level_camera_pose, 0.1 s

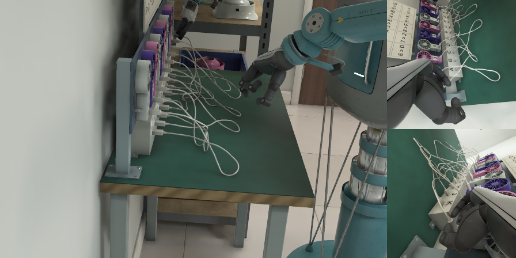R -22 475 1939, -37 93 2, -4 0 -100, 9, tips 18 30 107, 18 64 108, 6 44 73. L 146 404 1123, -43 87 -24, 48 -1 -88, 18, tips 17 -24 106, 17 -70 108, 7 -44 75. Base. Camera 605, 2 39 92, 100 -6 0
R495619735463593502496500400009t500500500i500500500m500500500 L536601531457587476548499412018t500500500i500500500m500500500 B500500500

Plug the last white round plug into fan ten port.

R496619734463593501496500400009t500499499m500500501
